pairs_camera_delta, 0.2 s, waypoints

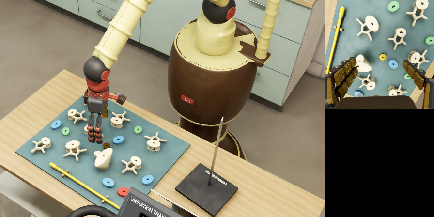R -220 67 1714, -5 68 73, 17 -71 68, 110. Base. Camera 1417, 5 -70 -72

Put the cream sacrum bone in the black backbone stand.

position x=+10 y=+40 z=-30 rotation rx=-1.1 ry=+6.9 rz=+7.2 | base forward=+0 left=+0 turn_left=+0.0
